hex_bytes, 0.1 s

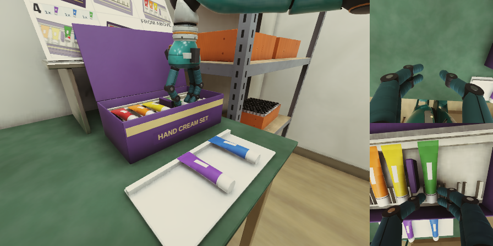R -3 122 410, -2 100 1, 76 1 65, 22, tips 0 -20 145, 12 19 147, -12 19 146. L -297 69 112, 1 100 -1, 72 0 69, 31, tips 0 25 145, 12 -24 146, -12 -24 146. Base. Head -25 25. Camera 214, 0 42 91, 100 0 0

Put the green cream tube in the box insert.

7FA7FE7938018007E3CE58007E380280081C80180081C7FE800800800800800800BF8800800800800800800800800800800800800800800
